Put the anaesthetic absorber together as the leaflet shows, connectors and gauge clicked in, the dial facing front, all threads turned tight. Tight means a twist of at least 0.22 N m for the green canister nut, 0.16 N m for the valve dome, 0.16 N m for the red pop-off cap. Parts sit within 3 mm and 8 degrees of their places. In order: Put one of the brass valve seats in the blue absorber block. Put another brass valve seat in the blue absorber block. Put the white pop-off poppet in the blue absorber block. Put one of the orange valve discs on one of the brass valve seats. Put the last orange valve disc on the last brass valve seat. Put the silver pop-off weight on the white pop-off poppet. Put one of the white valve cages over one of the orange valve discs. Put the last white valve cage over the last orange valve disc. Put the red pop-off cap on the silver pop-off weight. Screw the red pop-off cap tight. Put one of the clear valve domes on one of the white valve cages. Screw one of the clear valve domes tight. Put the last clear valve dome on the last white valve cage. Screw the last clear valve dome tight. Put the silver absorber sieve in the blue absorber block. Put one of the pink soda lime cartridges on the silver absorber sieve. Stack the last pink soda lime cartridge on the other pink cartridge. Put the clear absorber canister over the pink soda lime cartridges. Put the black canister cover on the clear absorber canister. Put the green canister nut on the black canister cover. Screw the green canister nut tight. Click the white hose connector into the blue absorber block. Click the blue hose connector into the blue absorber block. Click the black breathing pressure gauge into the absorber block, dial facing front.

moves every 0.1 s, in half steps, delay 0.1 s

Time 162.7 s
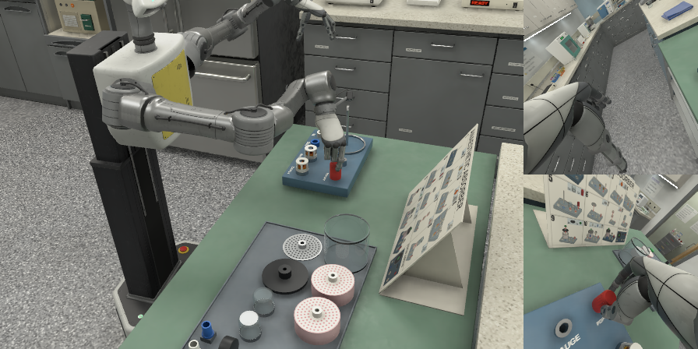C535 R543718572500600500515500401016t515530634i516575635m507549568r489547560e484661527 L541674719500600500400499496104t509510633i525388635m507387635r489387631e461673767

Rt501504499i501496499e502492504
R496500502500498500500t500499500i500501500
R496500500500496500500e501480502
R497498499500490500500t500499500e501470497
R497498499500460500500t500499500i499500500e490434482
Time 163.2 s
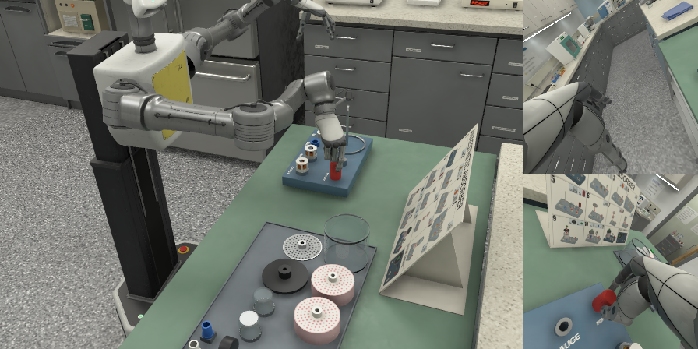C535 R543718572500600500519500402018t515529634i516577635m507549568r489547560e484657527 L541674719499600500400499496104t509510633i525388635m507387635r489387631e461673767

R497498499500424500500t500499500i500501500e479426461
R497496497503406501500
R497496497503400501500t500499500
R496498495502400499500t499498500m500499502r500499502
R497498497504400498500t499496500i500499500m500499506r500498505
